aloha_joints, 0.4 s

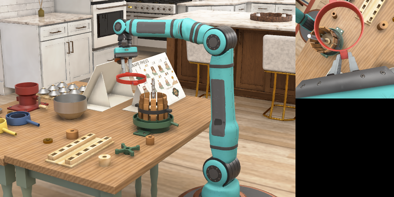R joints 16 -1 95 12 102 38, 581 -102 273, -20 27 -94, 80 59 0, 22. Camera -358 1987 798, 35 -89 -28, -93 -37 0
[0.282, -0.018, 1.651, 0.215, 1.776, 0.668, 0.20]

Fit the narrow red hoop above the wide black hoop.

[0.229, -0.052, 1.669, 0.038, 1.881, 0.110, 0.00]
